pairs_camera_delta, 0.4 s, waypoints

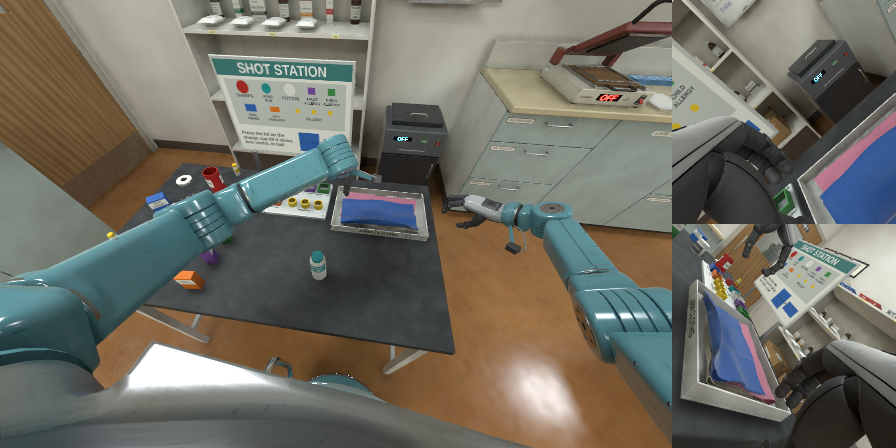R 363 -21 693, -24 29 93, -66 -75 6, 46, tips 15 16 124, 21 78 125, 4 78 126. L 36 -119 662, 2 51 86, -14 85 -51, 46, tips 15 -16 124, 21 -77 126, 4 -77 125. Base. Camera 608, 0 -63 -78

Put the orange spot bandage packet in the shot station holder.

R: position x=+2 y=+3 z=-6 rotation rx=-0.5 ry=+0.9 rz=+1.0 grip=+2 thumb thumb_x=+0 thumb_y=-1 thumb_z=+0 index index_x=+0 index_y=+1 index_z=+0 middle middle_x=+0 middle_y=+1 middle_z=+0 | L: position x=-12 y=+5 z=-4 rotation rx=+0.2 ry=+0.0 rz=+0.0 grip=+1 thumb thumb_x=+0 thumb_y=+0 thumb_z=+0 index index_x=+0 index_y=+1 index_z=+0 middle middle_x=+0 middle_y=+1 middle_z=+0 | base forward=+0 left=+0 turn_left=+0.0
